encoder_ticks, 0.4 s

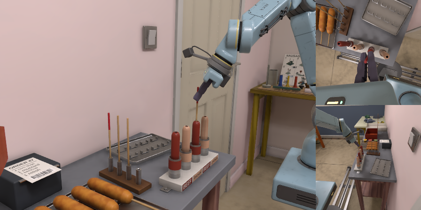R joints -8 18 60 110 143 -54 84, 376 384 218, 47 22 -85, 43 -90 0, 3. Torso joints 429. Base. Camera 36 1100 386, 54 -81 -24, -83 -56 1
1961,2249,2732,3299,3678,1439,3004,3,429,0,0,2048

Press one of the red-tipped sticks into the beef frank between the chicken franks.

1950,2274,2725,3322,3624,1456,3048,0,429,0,0,2048
